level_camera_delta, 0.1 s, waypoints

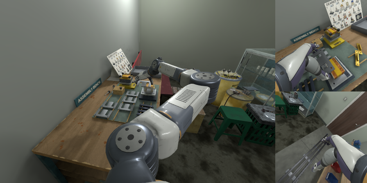R 570 281 -19, 0 100 0, 99 0 12, 96, tips 15 -12 123, 21 106 124, 4 106 125, -13 107 122, -28 104 102. L 55 397 788, 9 93 36, 93 4 -36, 96, tips 15 9 123, 23 -121 117, 3 -110 126, -13 -106 122, -38 -122 87. Base. Head 83 31. Camera 557, 0 52 85, 100 0 0

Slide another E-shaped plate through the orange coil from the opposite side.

R500500500 L542501565495500500498t499493502i500498499m500503501r501504501l500500500 B500500500 E497500
